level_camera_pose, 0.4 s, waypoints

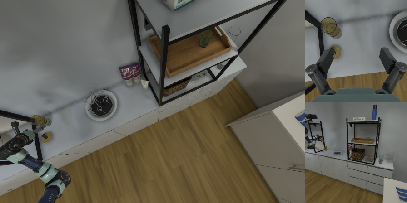R -781 908 130, -21 79 58, 94 0 33, 96. Base. Camera 1224, -3 95 32, 100 3 0
R305727282479579558594500533096 B500500500

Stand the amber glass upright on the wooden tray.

R305727283 B511541500
